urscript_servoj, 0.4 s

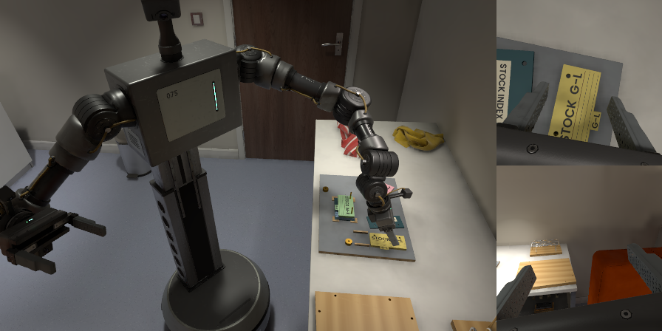R joints -10 50 60 131 -63 11 -113, 433 -449 1305, 87 49 -7, 49 -83 27, 110. L joints 70 32 -90 69 -65 -37 -19, 652 356 912, 35 28 -89, 63 -78 0, 71. Torso joints 872. Base. Camera 974 -445 1778, -64 48 -60, 64 77 -7
servoj([-0.1824, 0.8707, 1.0464, 2.2877, -1.0964, 0.1836, -1.9699]) # right
rq_move(0) # right
servoj([1.2251, 0.5503, -1.5747, 1.2004, -1.1394, -0.6536, -0.3325]) # left
rq_move(91) # left
set_torso([0.872])
set_base([0.000, 0.000, 0.0000])

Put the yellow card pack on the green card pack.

servoj([-0.1822, 0.8708, 1.0468, 2.2890, -1.0964, 0.1833, -1.9688]) # right
servoj([1.2194, 0.5504, -1.5772, 1.1946, -1.1271, -0.6529, -0.3399]) # left
set_base([0.000, 0.000, -0.0002])
